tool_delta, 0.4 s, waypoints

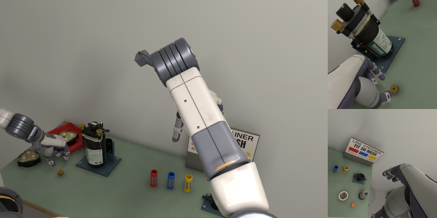R 91 402 591, 0 100 0, 67 0 74, 96, tips 15 -12 123, 21 106 124, 4 106 125, -13 107 122, -28 104 102. L -361 803 898, 0 100 0, -79 0 -61, 15, tips 15 -26 124, 15 -68 126, 7 -44 74, -10 -40 66, -22 -39 59. Camera 875, 3 52 86, 100 -6 0

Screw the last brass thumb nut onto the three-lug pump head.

R500500500 L500500538500500499500t501499500i500501499m500500500r500500500l500500499
